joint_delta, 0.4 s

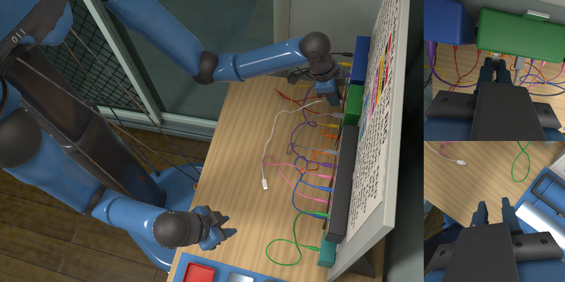R joints 9 -8 130 24 -104 -45, 427 -184 244, 34 34 -88, 72 -70 0, 28. L joints 5 24 92 2 -96 -4, 639 258 245, 34 0 -94, 0 -100 0, 12. Torso joints 801. Base. Camera 599 -381 1156, -27 41 -87, 95 28 -16

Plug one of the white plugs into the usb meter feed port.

R500501498500500500500 L500513481498507499489 B500500500
